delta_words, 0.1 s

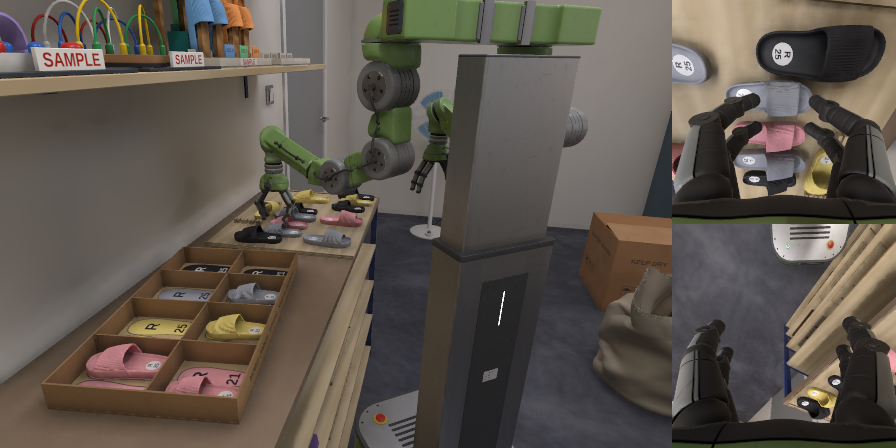R 345 412 1459, 0 100 0, -92 0 -38, 126, tips 18 -74 147, 18 74 147, -18 74 147, -18 -74 147. L -198 498 1381, 0 100 0, -99 0 16, 53, tips 19 35 146, 18 -35 146, -18 -35 146, -18 34 146. Base. Camera 575, 0 36 93, 100 -1 0

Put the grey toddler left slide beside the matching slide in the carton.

R right 0 tipaway 0 L right 1 down 15 near 2 open 2t500501500i500499500m500499500r500501500 B500500500
